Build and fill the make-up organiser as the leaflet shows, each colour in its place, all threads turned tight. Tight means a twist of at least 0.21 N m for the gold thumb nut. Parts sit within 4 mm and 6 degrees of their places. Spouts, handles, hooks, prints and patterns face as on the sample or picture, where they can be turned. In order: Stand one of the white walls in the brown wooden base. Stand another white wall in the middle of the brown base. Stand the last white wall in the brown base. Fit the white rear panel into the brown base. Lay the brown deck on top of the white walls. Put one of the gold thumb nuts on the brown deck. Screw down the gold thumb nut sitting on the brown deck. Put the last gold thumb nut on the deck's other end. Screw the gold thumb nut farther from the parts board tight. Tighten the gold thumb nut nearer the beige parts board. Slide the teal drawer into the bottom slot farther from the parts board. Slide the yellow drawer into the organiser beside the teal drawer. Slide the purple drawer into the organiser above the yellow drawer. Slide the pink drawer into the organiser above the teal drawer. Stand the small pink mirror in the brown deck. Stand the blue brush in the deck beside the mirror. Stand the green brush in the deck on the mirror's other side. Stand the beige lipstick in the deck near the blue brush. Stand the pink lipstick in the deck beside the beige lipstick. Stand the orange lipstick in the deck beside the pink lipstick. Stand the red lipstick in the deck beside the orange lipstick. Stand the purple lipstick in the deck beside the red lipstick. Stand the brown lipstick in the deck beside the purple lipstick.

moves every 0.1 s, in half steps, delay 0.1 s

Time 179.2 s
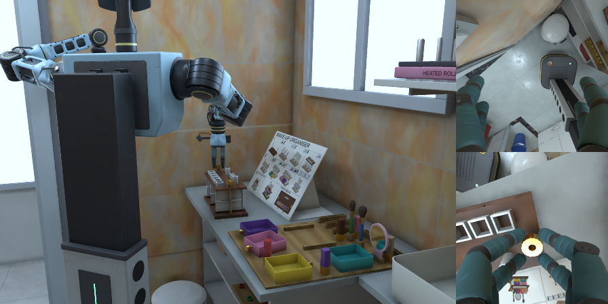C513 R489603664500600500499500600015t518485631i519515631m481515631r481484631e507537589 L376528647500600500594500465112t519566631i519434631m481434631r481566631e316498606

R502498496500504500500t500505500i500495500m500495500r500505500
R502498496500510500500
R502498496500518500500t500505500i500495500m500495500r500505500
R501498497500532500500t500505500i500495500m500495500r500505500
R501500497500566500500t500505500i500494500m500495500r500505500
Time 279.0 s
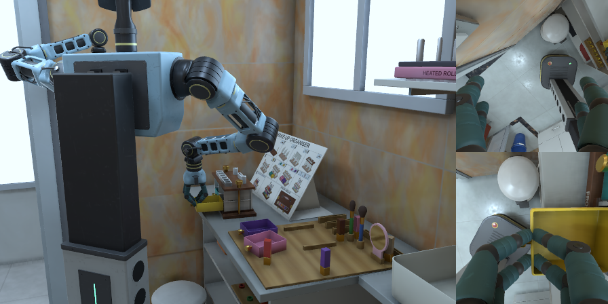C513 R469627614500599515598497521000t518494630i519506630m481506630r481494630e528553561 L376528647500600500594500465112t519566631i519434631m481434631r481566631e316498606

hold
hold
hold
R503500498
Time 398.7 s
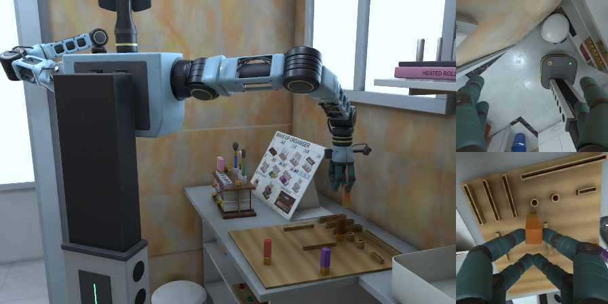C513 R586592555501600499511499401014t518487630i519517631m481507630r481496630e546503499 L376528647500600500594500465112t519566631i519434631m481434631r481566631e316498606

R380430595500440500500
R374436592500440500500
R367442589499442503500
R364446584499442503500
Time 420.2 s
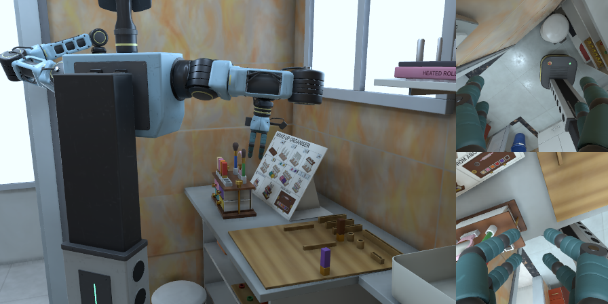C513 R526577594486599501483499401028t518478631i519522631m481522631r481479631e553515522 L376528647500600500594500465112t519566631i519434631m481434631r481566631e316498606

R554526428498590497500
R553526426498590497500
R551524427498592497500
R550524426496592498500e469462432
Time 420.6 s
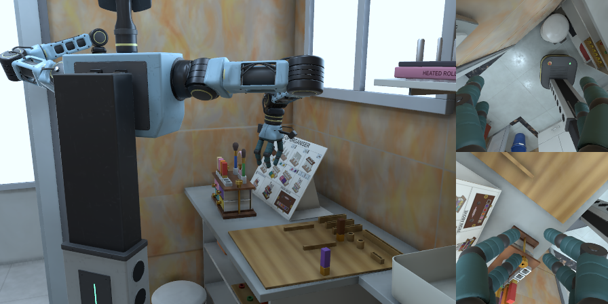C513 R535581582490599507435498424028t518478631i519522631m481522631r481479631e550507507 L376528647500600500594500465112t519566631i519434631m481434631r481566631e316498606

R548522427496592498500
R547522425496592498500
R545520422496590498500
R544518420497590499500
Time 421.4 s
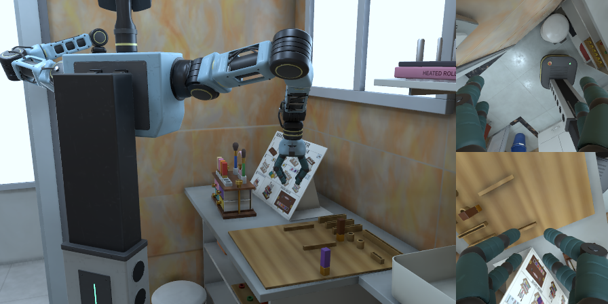C513 R551589556500600509403498522028t518478631i519522631m481522631r481479631e537494488 L376528647500600500594500465112t519566631i519434631m481434631r481566631e316498606

R534516415496592500500
R532516416496592500500
R529518415497590502500e471486476
R526518415497590502500e472492478
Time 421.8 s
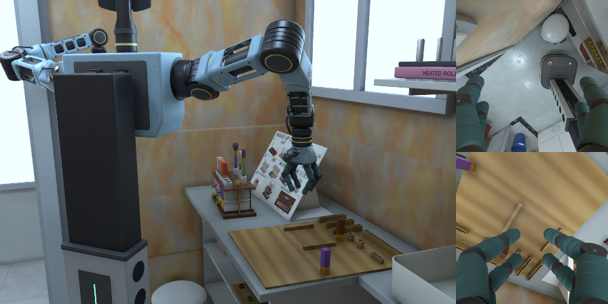C513 R557592542503600506428499570028t518478631i519522631m481522631r481479631e532490483 L376528647500600500594500465112t519566631i519434631m481434631r481566631e316498606

R525520413497592502500
R523520412497592502500
R523522412498592504500
R520524412499590503500e481498486
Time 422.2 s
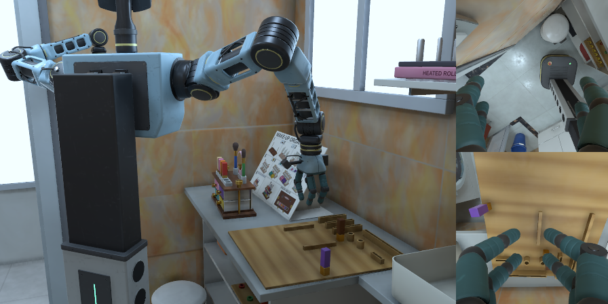C513 R561595527504600502475499597028t518478631i519522631m481522631r481479631e527489480 L376528647500600500594500465112t519566631i519434631m481434631r481566631e316498606

R518524413499590503500e484504486
R516526414499592503500e487508487
R515530415499592503500e491508489
R516532417499590503500e495512492
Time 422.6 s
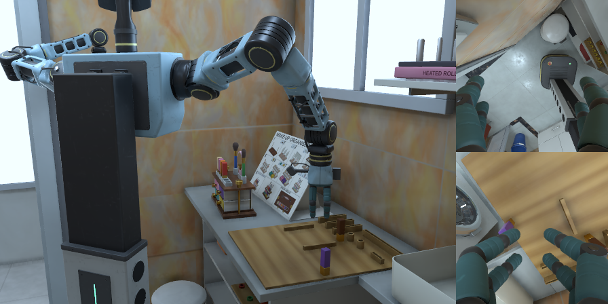C513 R564600512502600500529499596028t518478631i519522631m481522631r481479631e524489477 L376528647500600500594500465112t519566631i519434631m481434631r481566631e316498606

R512536426499582503500e507508503
R513538438499574503500e540480541
R509540447499570503500e565472570
R508546457500568500500e575482581
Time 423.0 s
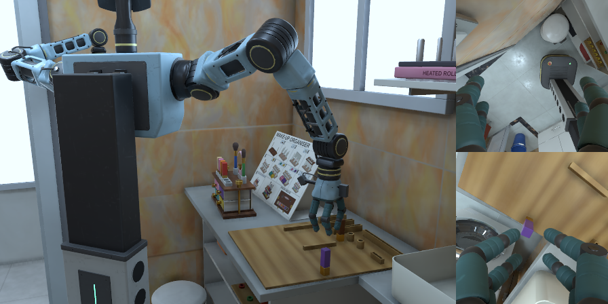C513 R566606500500600500570500571028t518478631i519522631m481522631r481479631e525489478 L376528646500600500594500465112t519566631i519434631m481434631r481566631e316498606

R507548467500562500500e562504565
R505542478500548500500e547516548
R501528487500532500500
R498514494
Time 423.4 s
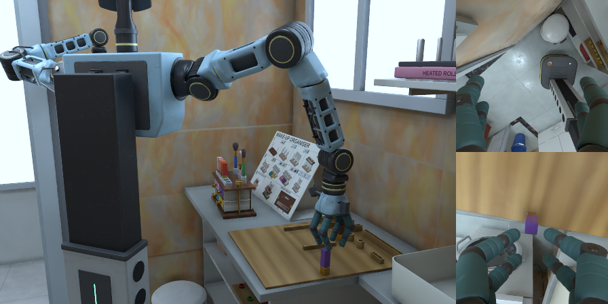C513 R568614495499600500590501544028t518478631i519522631m481522631r481479631e537488490 L377528647500600500594500465112t519566631i519434631m481434631r481566631e316498606

hold
hold
R499500498
hold
R499500498
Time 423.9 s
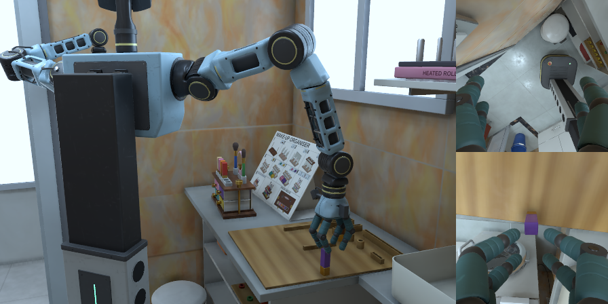C513 R568615495499600500592500540028t518478631i519522631m481522631r481479631e538489491 L376528647500600500594500465112t519566631i519434631m481434631r481566631e316498606

hold
hold
R497498499
R496498500
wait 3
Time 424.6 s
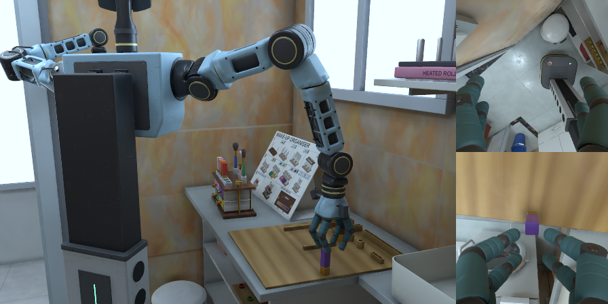C513 R567615495499600500592500540028t518478631i519522631m481522631r481479631e538489491 L376528647500600500594500465112t519566631i519434631m481434631r481566631e316498606

R499512498499502498500
R499522498
R499530498501502497500e517520515
R499530498
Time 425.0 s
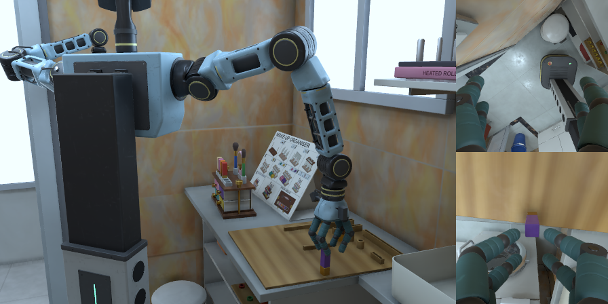C513 R567617494500600500592500539028t518478631i519522631m481522631r481479631e539490492 L376528647500600500594500465112t519566631i519434631m481434631r481566631e316498606

R499526498
R499518498
R499510498
hold
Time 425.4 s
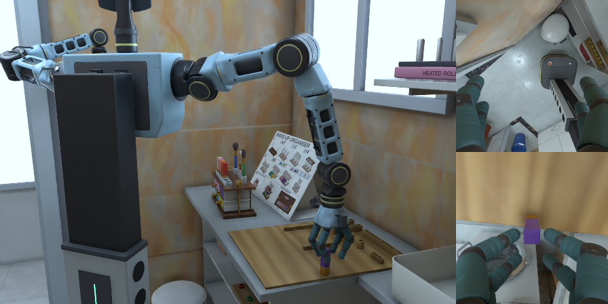C513 R567621494501600500592499539028t518478631i519522631m481522631r481479631e541494494 L376528647500600500594500465112t519566631i519434631m481434631r481566631e316498606

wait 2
Rt500505500i500496500m500494500r500505500
hold
Rt500505500i500496500r500505500
Rt500505500i500496500m500494500r500506500
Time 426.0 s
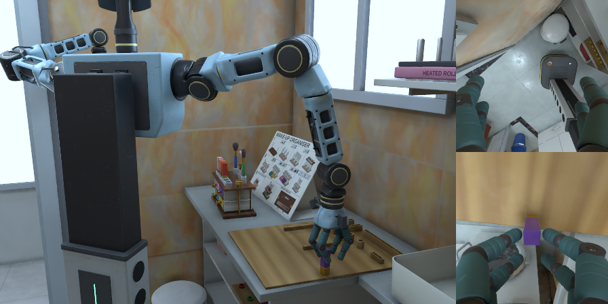C513 R567622494501600500592499539022t518482631i519520631m481518631r481482631e542494494 L376528647500600500594500465112t519566631i519434631m481434631r481566631e316498606

Rt500505500i500496500m500494500r500505500
Rt500502500i500499500m500494500r500505500
Rt500499500i500501500m500494500r500506500
Rm500494500r500505500
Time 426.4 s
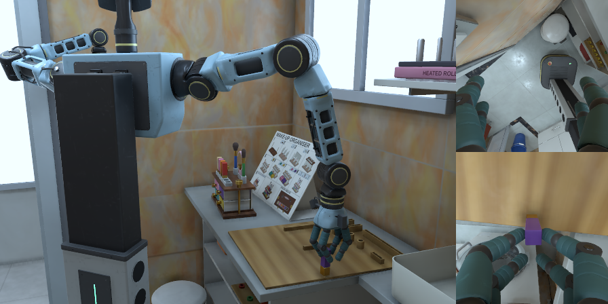C513 R567622494501600500592499539016t518485631i519518631m481512631r481487631e542494494 L376528647500600500594500465112t519566631i519434631m481434631r481566631e316498606

Rm500494500r500506500
Rt500501499i500499499m500499499r500502499
Rt500505498i500493498m500495497r500505497
Rt500509497i500488496m500490495r500510495
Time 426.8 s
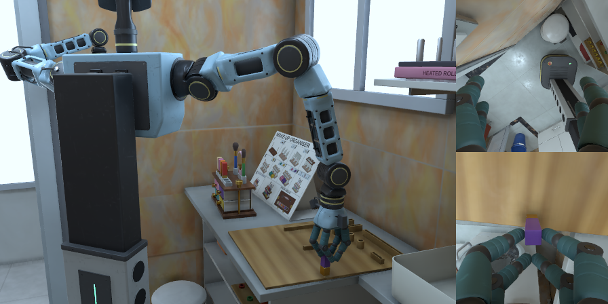C513 R567622494501600500592499539018t518485631i519518631m481507631r481492631e542494494 L376528647500600500594500465112t519566631i519434631m481434631r481566631e316498606

Rt500509497i500486496m500487494r500512494
hold
hold
R499488498500498500500m500489495
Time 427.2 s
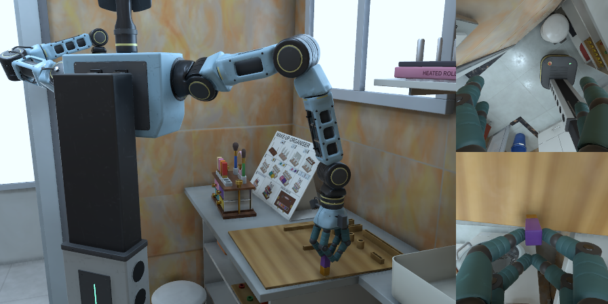C513 R567622494501600500592499539014t518487630i519517631m481505630r481494630e542494494 L376528647500600500594500465112t519566631i519434631m481434631r481566631e316498606

R498476501500490500500i500487495e496476505
R497460507500470500500e494462509
R494448516500450500500e492452514
R487442532500430500500e491444520
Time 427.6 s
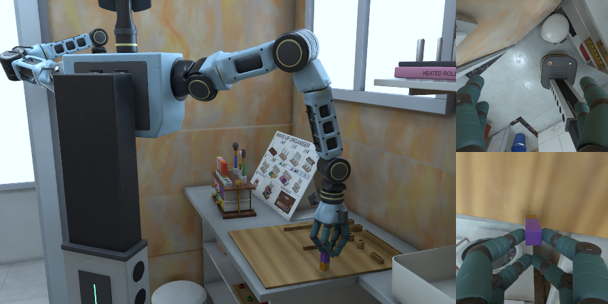C513 R567617495501600500588499547014t518486630i519517631m481505630r481494630e541491495 L376528647500600500594500465112t519566631i519434631m481434631r481566631e316498606

R481440548500416500500
R477446562500408500500
R477452569500406500500
R475458573500406500500
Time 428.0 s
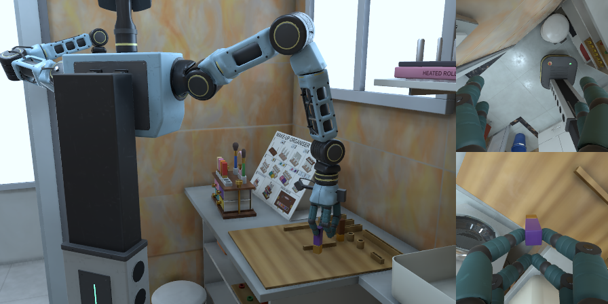C513 R564608503501600500555499583014t518486630i519517631m481505630r481494630e539481498 L376528647500600500594500465112t519566631i519434631m481434631r481566631e316498606

R474464575501406502500e491466520
R473468576501406502500e491472515
R474470578501406502500
R474472578503406501500
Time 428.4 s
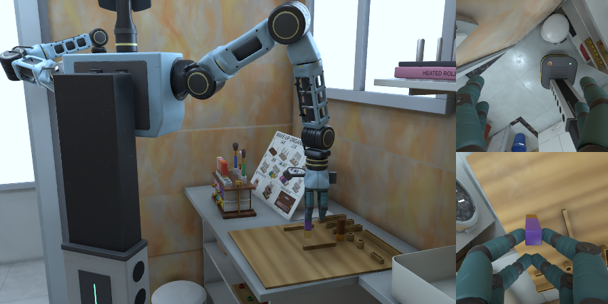C513 R560601516500600500503500600014t518486630i519517631m481505630r481494630e538475503 L376528647500600500594500465112t519566631i519434631m481434631r481566631e316498606

R473472576502406499500
R471472578502406499500
R471472578500406500500e496496500
R469474579501406502500e497506488
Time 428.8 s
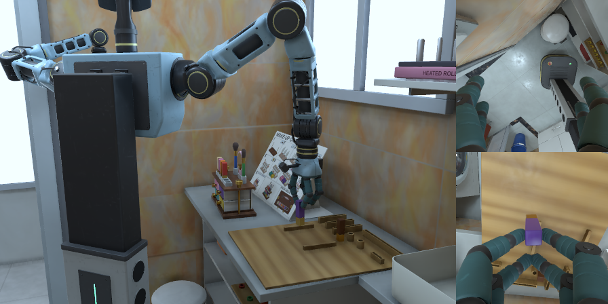C513 R556597530500600501449500586014t518486630i519517631m481505630r481494630e537471506 L376528647500600500594500465112t519566631i519434631m481434631r481566631e316498606

R471474578501406502500e501510487
R470474576501406502500e506510494
R467474575500406500500
R465474576500408500500
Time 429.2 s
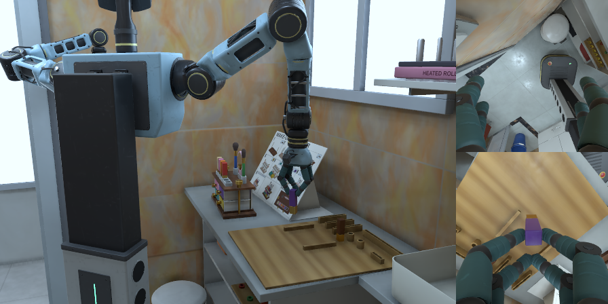C513 R551592543499600500411499545014t518486630i519517631m481505630r481494630e537472505 L376528647500600500594500465112t519566631i519434631m481434631r481566631e316498606

R464474575501406502500
R464472575501406502500
R463472573501406502500
R461474572500406500500
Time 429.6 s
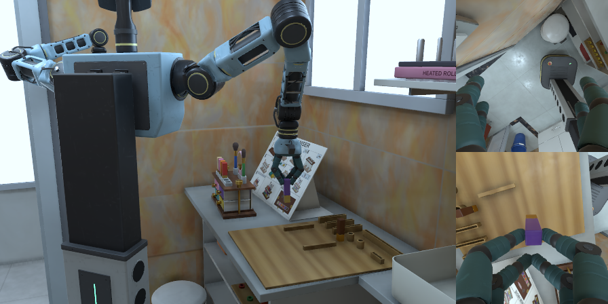C513 R545588557499600499400499491014t518486630i519517631m481505630r481494630e540475506 L376528647500600500594500465112t519566631i519434631m481434631r481566631e316498606

R459474571500406500500
R458476572501406502500
R455476571501406502500
R452478570501408502500
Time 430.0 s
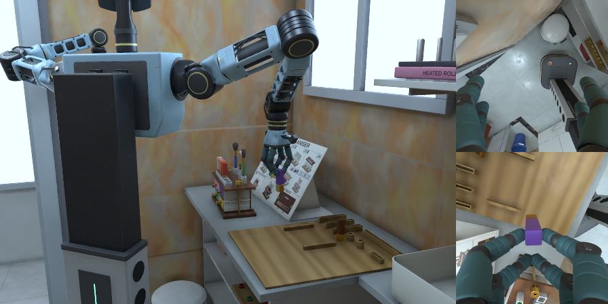C513 R539583569499600498420498439014t518486630i519517631m481505630r481494630e544482509 L376528647500600500594500465112t519566631i519434631m481434631r481566631e316498606

R450478567500406500500
R447480566500406500500
R449480565500406500500e518720524
R448480564501408502500e496726545
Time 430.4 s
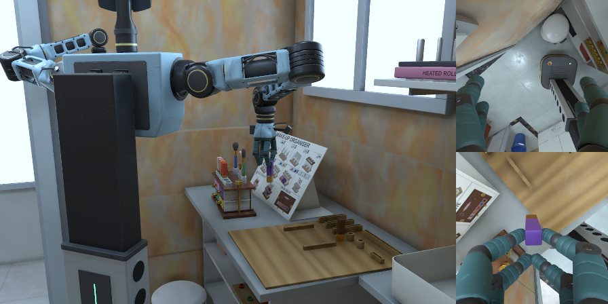C513 R530580581500600497465497406014t518486630i519517631m481505630r481494630e551499512 L376528647500600500594500465112t519566631i519434631m481434631r481566631e316498606

R446480565500408500500
R440482566500406500500
R438482567499404498500e488568600
R437482566499404498500e495522600
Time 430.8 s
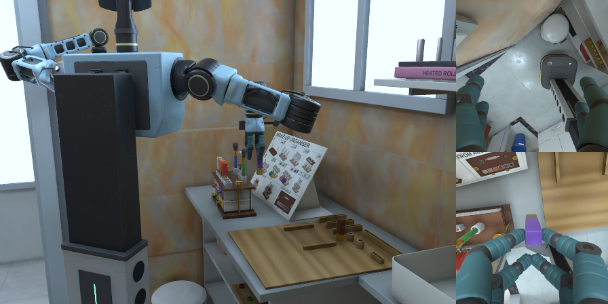C513 R522577593501600497519497402014t518486630i519517631m481505630r481494630e549532522 L377528647500600500594500465112t519566631i519434631m481434631r481566631e316498606

R440484562502404499500e497496596
R441488561502406499500e496488590
R441494561500406500500e490490589
R441502561500406500500e486484587
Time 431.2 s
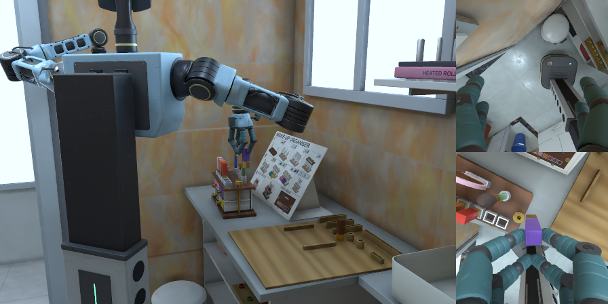C513 R511574604503600498569496427014t518486630i519517631m481505630r481494630e548535539 L376528647500600500594500465112t519566631i519434631m481434631r481566631e316498606

R443514560500406500500
R449530554501406502500
R455544545501408502500
R466554533501414502500
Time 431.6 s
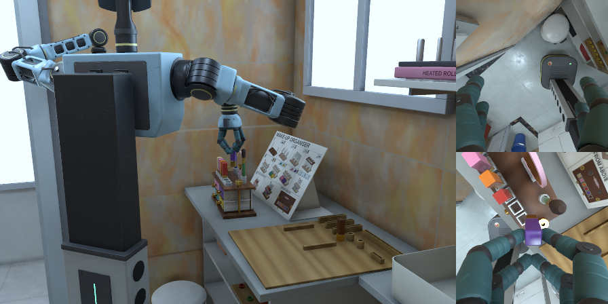C513 R502577615504600499597496475014t518486630i519517631m481505630r481494630e545534553 L376528647500600500594500465112t519566631i519434631m481434631r481566631e316498606

R480558520503424501500
R491550508503442501500
R497536502503460501500
R499520498
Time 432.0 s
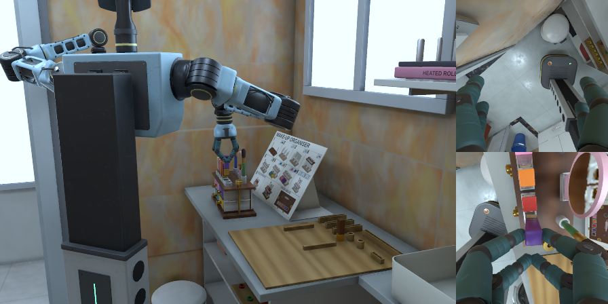C513 R498587619504600501598496517014t518486630i519517631m481505630r481494630e542536557 L376528647500600500594500465112t519566631i519434631m481434631r481566631e316498606

R501508497500490500500
hold
hold
hold
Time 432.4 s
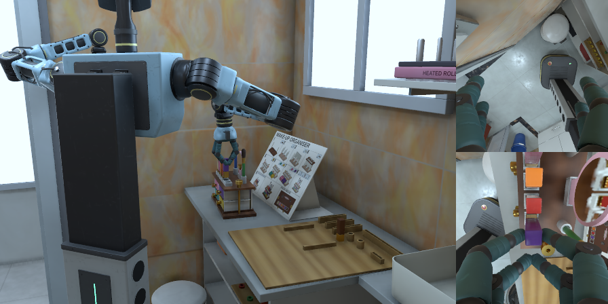C513 R498588619504600501597496524014t518486630i519517631m481505630r481494630e542537557 L376528647500600500594500465112t519566631i519434631m481434631r481566631e316498606

hold
hold
hold
R502500496
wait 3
Rt500507498i500486494
R501502497
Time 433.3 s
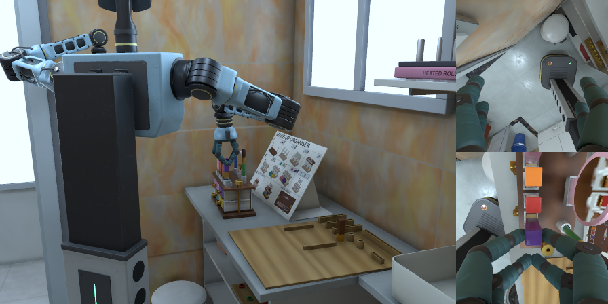C513 R498588618504600501597496524014t518486630i519517631m481505630r481494630e542537557 L376528647500600500594500465112t519566631i519434631m481434631r481566631e316498606

R500508496502502499500
R500512496
R501512497
R502510496
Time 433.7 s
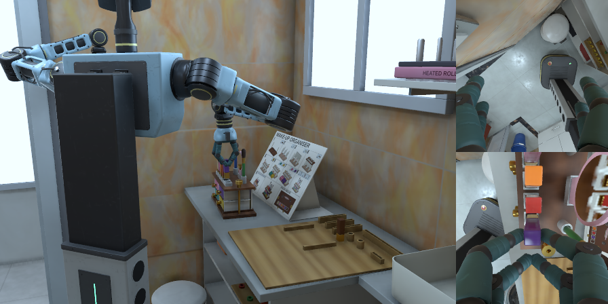C513 R498590618505600502597495523014t518486631i519516630m481505630r481494630e542537556 L376528647500600500594500465112t519566631i519434631m481434631r481566631e316498606

R501510497
R501512497
R501512497
R501498497i500488496
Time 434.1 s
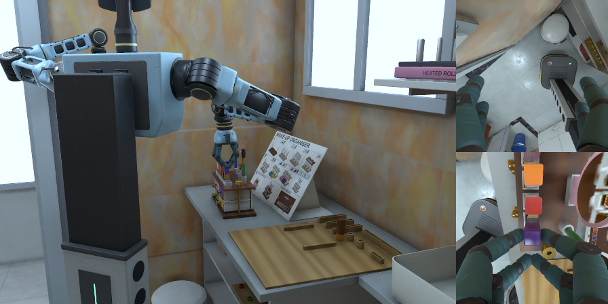C513 R498591618505600502597495523014t518485631i519515630m481505630r481494630e542538556 L376528647500600500594500465112t519566631i519434631m481434631r481566631e316498606

hold
hold
hold
hold
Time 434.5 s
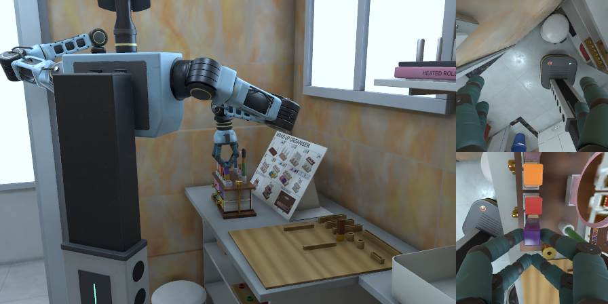C513 R498591618505600502597495523014t518485631i519515630m481505630r481494630e542538556 L376529647500600500594500465112t519566631i519434631m481434631r481566631e316498606

hold
hold
hold
hold
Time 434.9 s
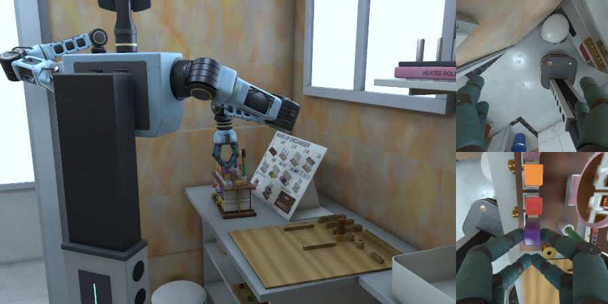C513 R498591618505600502597495523014t518485631i519516630m481505630r481494630e542538556 L376528647500600500594500465112t519566631i519434631m481434631r481566631e316498606

hold
hold
R501496497499500503500
R503492498500498504500
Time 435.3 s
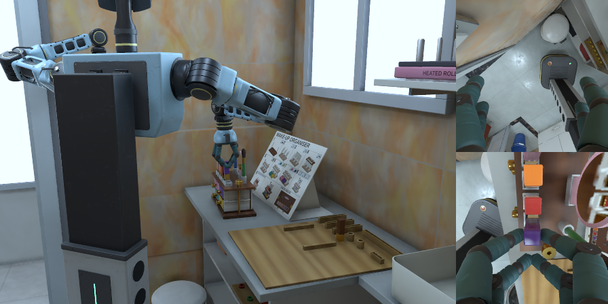C513 R498591618505600502597495523014t518485631i519516630m481505630r481494630e542538556 L376528647500600500594500465112t519566631i519434631m481434631r481566631e316498606

R503490498499498510500
R504492500500498512500
R503494498499498510500
hold
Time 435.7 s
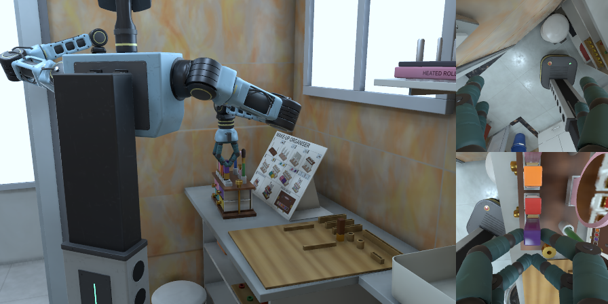C513 R499590618500600501597499524014t518485631i519516630m481505630r481494630e543537555 L376528647500600500594500465112t519566631i519434631m481434631r481566631e316498606

Rt500509497i500489496
R501500497501500502500
hold
hold
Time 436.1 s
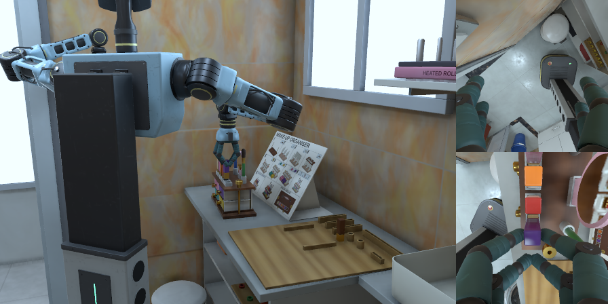C513 R499590618498600501597502524014t518486631i519516630m481505630r481494630e543537554 L376528647500600500594500465112t519566631i519434631m481434631r481566631e316498606

hold
hold
R501502497
R501506497
R501510497
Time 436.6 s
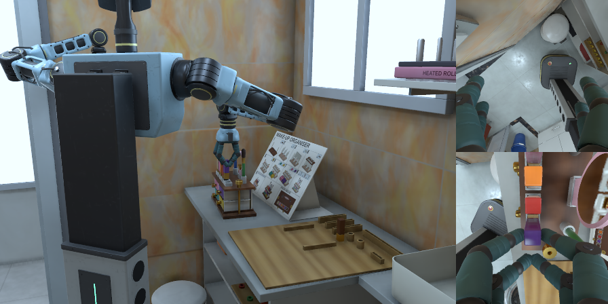C513 R499590618497600502597502524014t518486631i519516630m481505630r481494630e543537554 L376528647500600500594500465112t519566631i519434631m481434631r481566631e316498606

R499512498
R499512498
R501512497
R501512497
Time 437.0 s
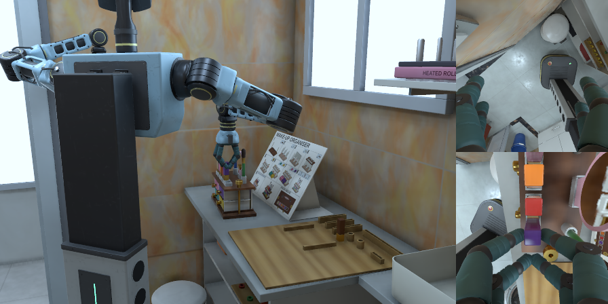C513 R499592618497600501597502524014t518486631i519516630m481505630r481494630e543537554 L376528647500600500594500465112t519566631i519434631m481434631r481566631e316498606

R501512497
R501514497
R501512497
hold
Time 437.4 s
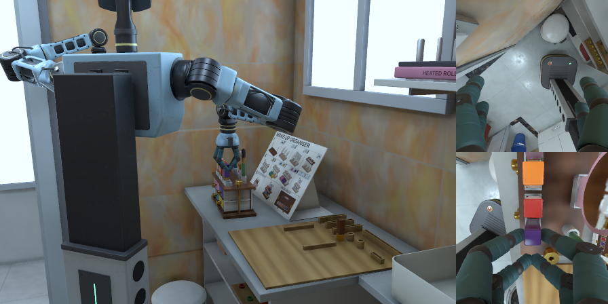C513 R499594618497600502597502524014t518486631i519516630m481505630r481494630e543538554 L376528647500600500594500465112t519566631i519434631m481434631r481566631e316498606

R501498497
hold
hold
R501500497
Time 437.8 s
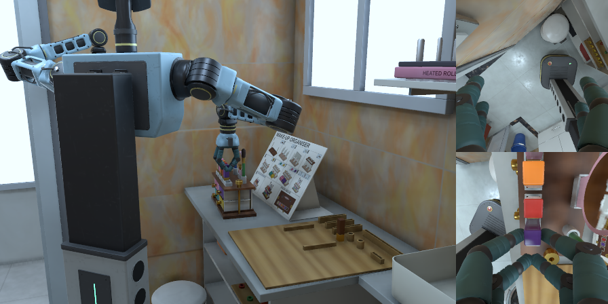C513 R499594618497600502597502524014t518486631i519516630m481505630r481494630e543538554 L376528647500600500594500465112t519566631i519434631m481434631r481566631e316498606

hold
hold
Rt500508497i500489496m500490495r500510495
Rt500504499i500495499m500496498r500505498
Rt500499500i500501500m500501500r500499500
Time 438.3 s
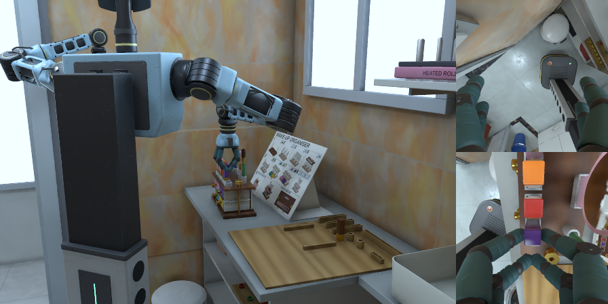C513 R499594618497600502597502524015t518486631i519516631m481506630r481494630e543538554 L376528647500600500594500465112t519566631i519434631m481434631r481566631e316498606

Rt500497500i500503500m500503500r500497500
Rt500495500i500504500m500504500r500495500
Rt500492500i500509500m500513500r500488500
Rt500495500i500506500m500513500r500488500
Ri500501500
